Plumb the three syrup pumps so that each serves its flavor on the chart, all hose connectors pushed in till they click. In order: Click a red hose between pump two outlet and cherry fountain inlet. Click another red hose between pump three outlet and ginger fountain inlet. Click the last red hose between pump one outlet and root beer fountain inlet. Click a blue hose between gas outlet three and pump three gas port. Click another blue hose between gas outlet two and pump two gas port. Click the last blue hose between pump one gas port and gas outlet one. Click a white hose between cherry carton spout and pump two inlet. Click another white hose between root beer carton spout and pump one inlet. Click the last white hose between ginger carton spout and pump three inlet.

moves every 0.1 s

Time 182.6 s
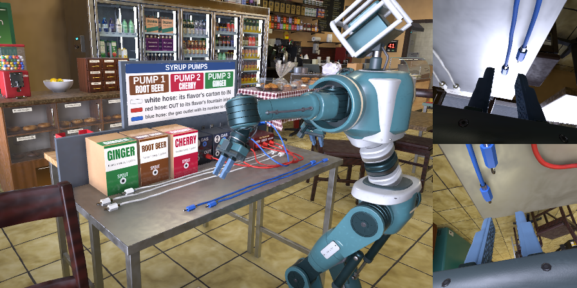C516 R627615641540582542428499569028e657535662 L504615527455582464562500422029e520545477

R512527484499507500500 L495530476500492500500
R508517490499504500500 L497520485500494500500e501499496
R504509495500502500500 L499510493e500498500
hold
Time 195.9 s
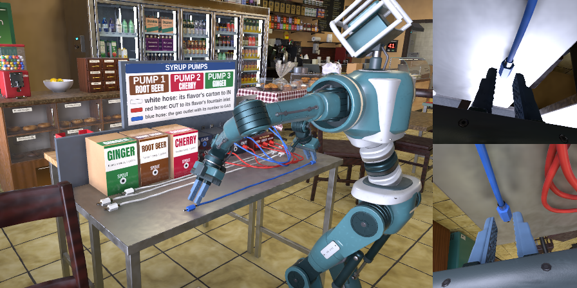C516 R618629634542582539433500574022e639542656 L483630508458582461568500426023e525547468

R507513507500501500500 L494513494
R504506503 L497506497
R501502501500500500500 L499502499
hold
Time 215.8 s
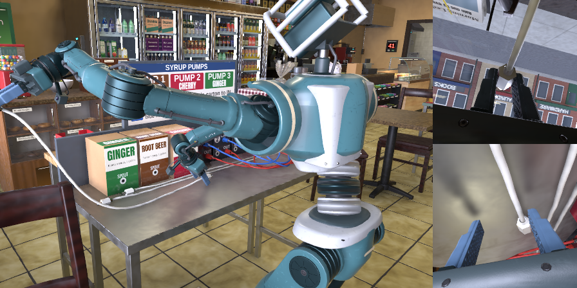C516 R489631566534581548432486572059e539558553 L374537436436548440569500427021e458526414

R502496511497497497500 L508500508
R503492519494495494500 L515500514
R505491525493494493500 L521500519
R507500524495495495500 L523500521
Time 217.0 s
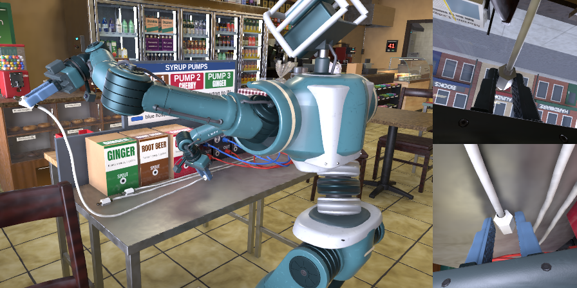C516 R494633580538582543425500566027e542559559 L388537449436548440569500427021e457524417

R500500500500500500473
hold
R500500500
hold
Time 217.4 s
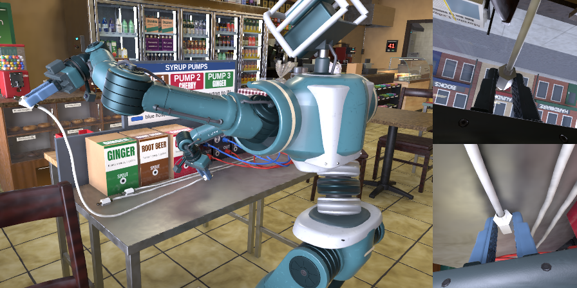C516 R494633580538582543425500566021e542559559 L388537449436548440569500427021e457524417

R500499500 L501501501
R499494500 L505503506500502499500
R499486499 L511506513499505498500
R498474498500499500500 L520510523499509497500
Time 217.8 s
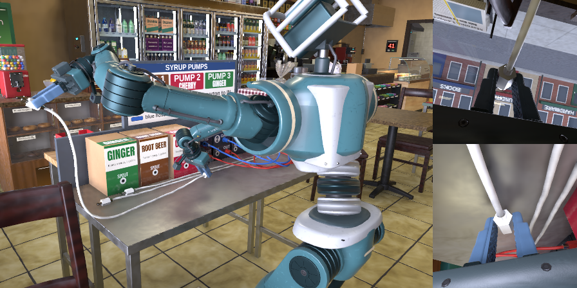C516 R493629579538582543425500566021e542557560 L391539453434549443565499424021e457524417

R497464497500498500500 L527514532500512496500
R496459497500496499500 L531517537500514495500
R495458497500495499500 L533519538500514495500
R495459497500494499500 L534519539500514494500
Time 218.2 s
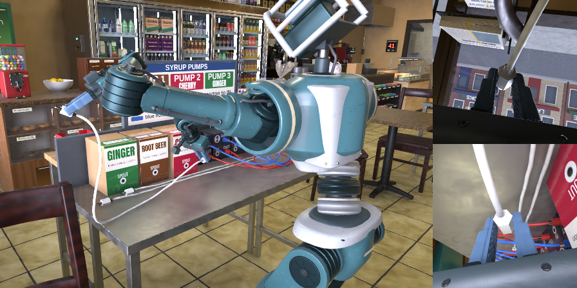C516 R491611578536582546421501561021e543546564 L405547469427554457547495412021e457525419

R496461498500493499500 L534518539500515494500e497494513
R498465501500491498500 L534518540500515495500e497492514
R500470504500489498500 L534518540500515495500e496493517
R505475507500487498500 L534519539500515494500e496494519
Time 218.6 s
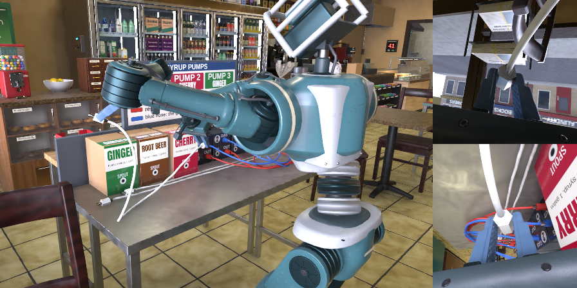C516 R491597579530581551413502549021e545536567 L419555487424559474526491404021e455522425

R508479511500486498500 L534519539500515494500
R511485515500485498500 L535518539500516494500
R514489518500484498500 L535518539500516494500
R517493520500483497500 L534518539500515495500
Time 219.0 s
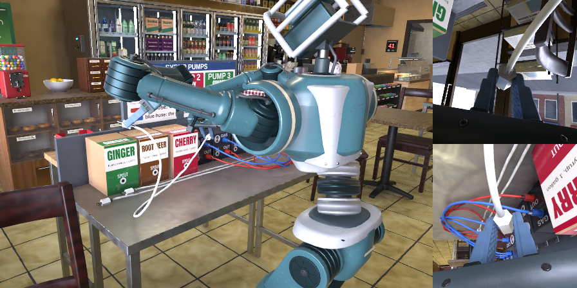C516 R496591586520580557404505527021e553527575 L434562504425566492502490400021e453520435

R518495521500483497500 L534518539500515495500
R519497521500483497500 L534518539500515495500
R519498521500483497500 L535518538500515494500e501496531
R518498521500482498500 L535517538500515494500
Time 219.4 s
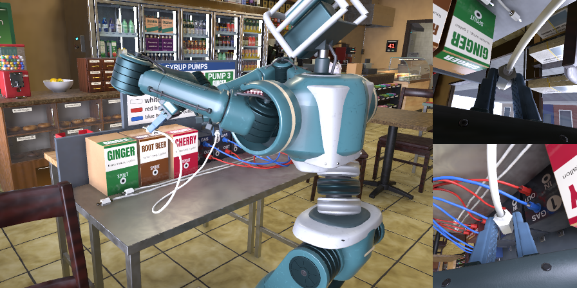C516 R505589595508579561400510501021e566522585 L449570521430571508479491403021e453519449

R518498521500482498500 L535517537500515495500
R518498520500482497500 L535518538500515495500
R517499520500482497500 L535518538500515495500
R516499519500482497500 L536518538500515495500
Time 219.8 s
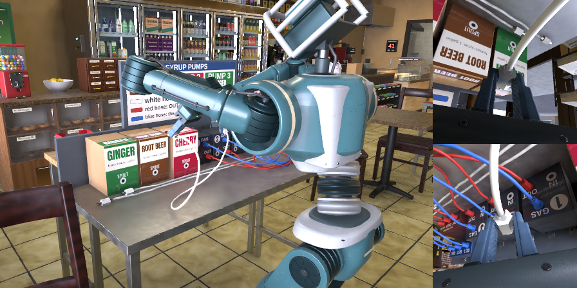C516 R512589604494579561405513473021e581520593 L465578537439576522457493410021e454520464

R516500518500483497500 L536518538501515495500
R515502519500483498500 L534519539501515495500
R512507519500483498500 L532522539500514495500
R508516520500485498500 L526528537500512495500
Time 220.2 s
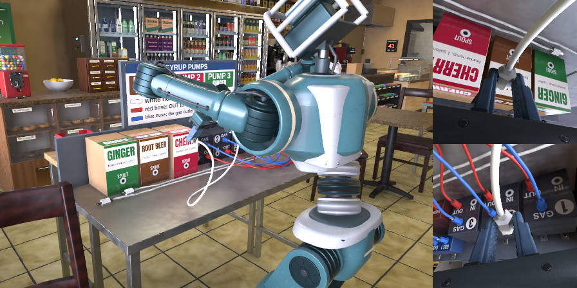C516 R518591612481580558415516450021e595520598 L479587554451580534439496421021e458525479

R505525522500487498500 L519534536500510496500e510517527
R500532523500489498500 L511539534501508497500
R497537523500491498500 L505542532501507498500
R494542523500493499500e492520503 L499544529500505498500
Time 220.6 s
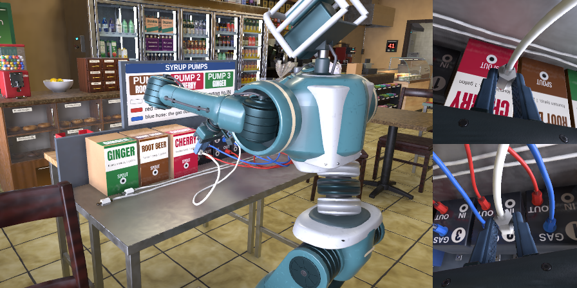C516 R518606622475580554424519437021e599528600 L483605569458582539430499428021e462534490

R492545522500495500500 L495545526500504499500
R491545521500496500500 L492544524501503499500
R491542519500497500500e488534501 L490541520
R493532515e493530501 L491531514
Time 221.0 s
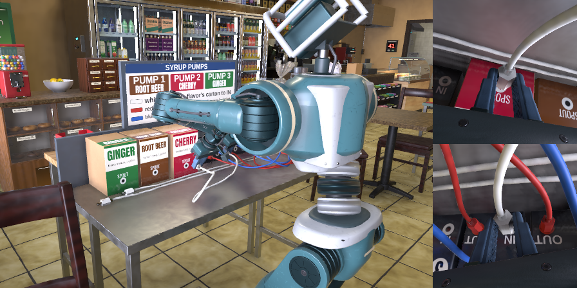C516 R514623630473581552428519433021e594539601 L481621578461582541428500431021e467546496

R495521509500499500500 L493519509
R496509503 L495508504500500500500
L498503500
R500500500
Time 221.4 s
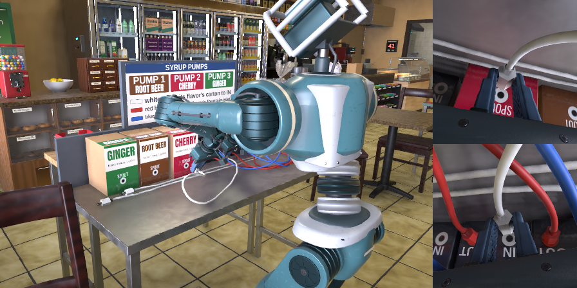C516 R513628632472581552429519433021e592544601 L479626580461582541427500431021e468549498

hold
hold
hold
hold
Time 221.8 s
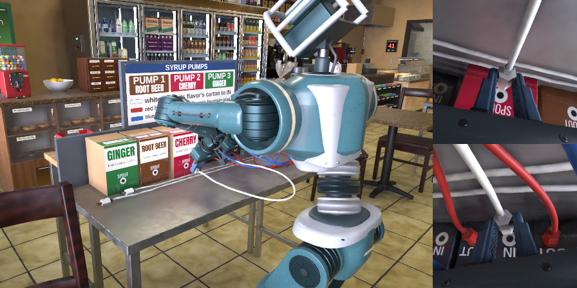C516 R513628632472581552429519433021e592544601 L479626580461582541428500431021e468549498

hold
hold
R498499503499500498500 L496498502498500499500
R495497506497500497500 L493497505497500497500
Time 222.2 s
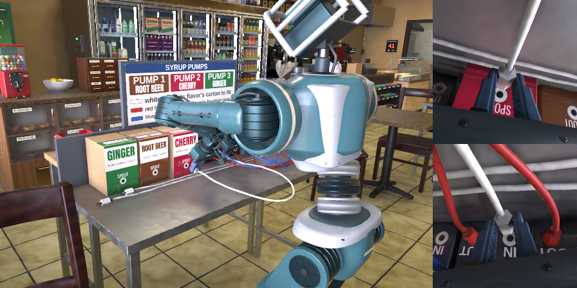C516 R513628633474582551429519432021e592544600 L478626580462584539428500431021e468549498

R493497507497500498500 L491496507497500497500
R493498507498499499500 L492497507
R495499506 L493498507
R495499506 L494499506
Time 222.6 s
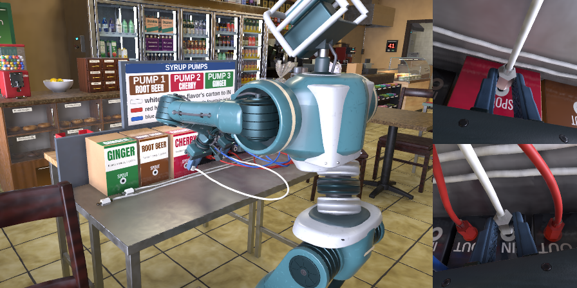C516 R510627636474583549430519431021e589544600 L475625583464585538428500431021e469549499

R494500506 L494500506
R494500506 L494500506
R496500504 L496500505
R497500502500500500500
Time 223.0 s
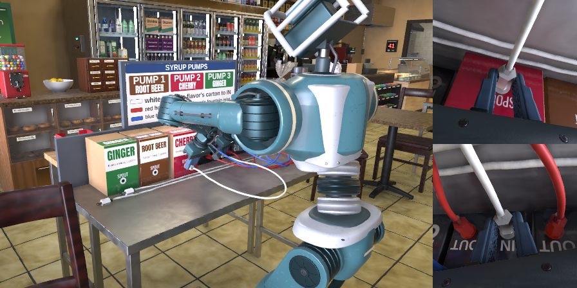C516 R509627637475584549430519431021e587545599 L473625585464586537428499431021e470549499

hold
hold
R494500506 L495500506
R491500509 L491500509
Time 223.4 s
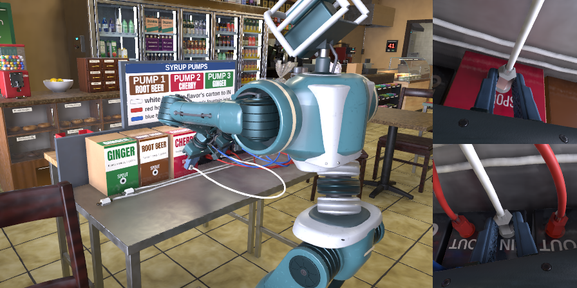C516 R508627638475584549430519431021e586545599 L473625585464585537428499431021e470549500

R491500509 L492500510
R491501509 L491500510
R491501509
hold
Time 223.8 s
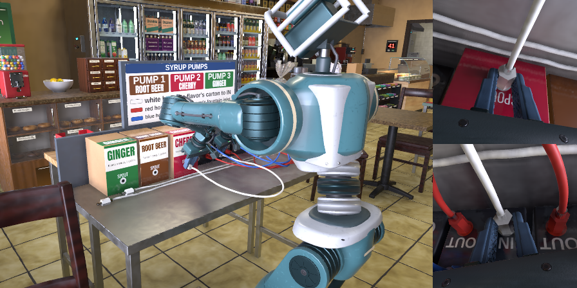C516 R507627639476584548429519432021e584546598 L471625586464586537428499431020e471550501

R496500503 L497500504
R498500501 L499501502
R500500499 L501501500
R501500498 L502501499
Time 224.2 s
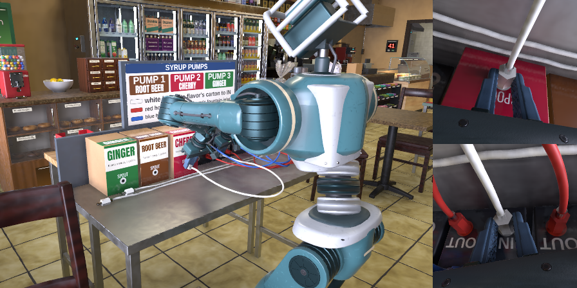C516 R507627639475584549429519432021e585545599 L471625586464585538428500431019e470549500

R501500498
hold
hold
R501500498500500500512 L502501499500500499518
hold
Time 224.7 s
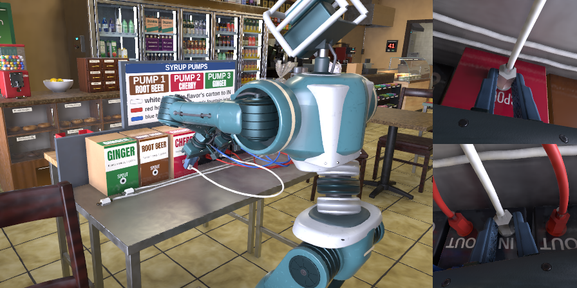C516 R507627639475583549429519432027e585545599 L472625586464585538428500431024e470549500

hold
hold
R501497499 L501496498
R502490496500501500500 L504489495500499500500
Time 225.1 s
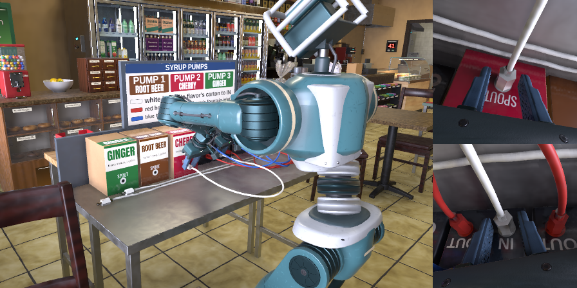C516 R507627639475584549430519432033e586545599 L472625586464585538428500431037e470549499

R503478492500504501500 L504480489500495501500
R504466488500507501500 L501472481500491501500
R503459484500510501500 L494471475501487500500
R500456483501514502500 L484478472501484500500
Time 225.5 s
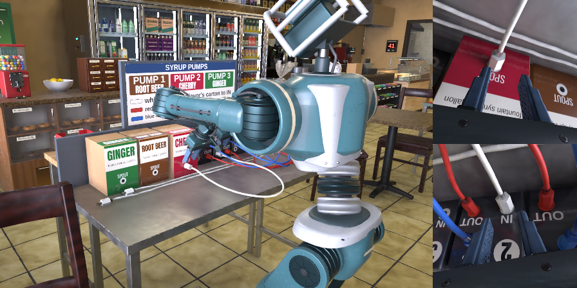C516 R509616635478583551424518437033e589537599 L473615580460585535434500424037e466542496

R497457479501516502500 L475485470500482501500
R495460474500517502500e486477492 L468489466500482501500
R495468474500518502500e482480490 L467492467501482501500
R495480478501518502500 L472495473501481501500
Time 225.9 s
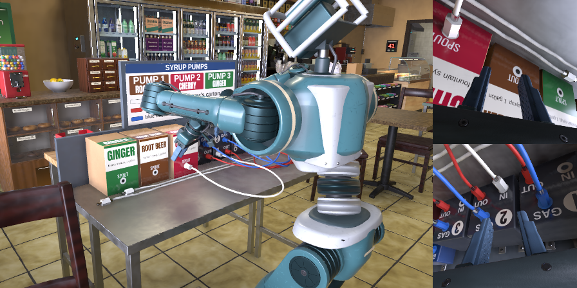C516 R507597624489582556409516460033e584528597 L460608564450584523460501409037e460538487

R496491483501518503500 L476497478501481501500
R497495485500517503500 L477499478500481500500
R497496483500517502500 L474500475500481500500
R497497482500518502500 L472500474501481501500
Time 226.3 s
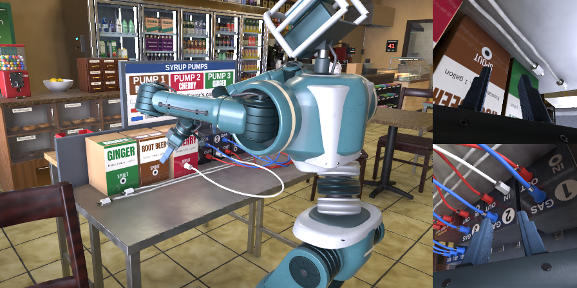C516 R506593616501581559402512486033e576526593 L450608554445583509487502401037e457538482

R497499482500518502500 L471500473501481501500
R496499482501517503500 L472500472501481501500
R496500481501517503500 L473500472501481501500
R496500481501518502500 L473500472501481501500
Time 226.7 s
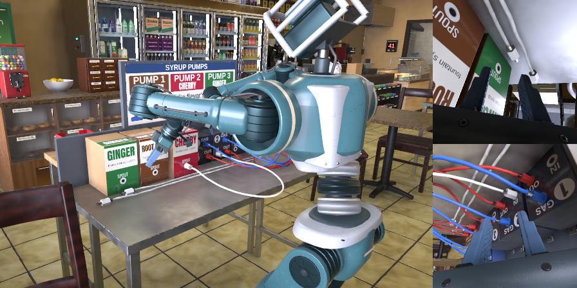C516 R504593608513581557401508512033e568527588 L438608542443582494516504401037e454539476

R496500482500518502500 L474501473501481501500
R496501482500517503500 L477502476501481500500
R497501484501517503500 L478505477501482500500
R498501485501517502500 L476510475500484501500
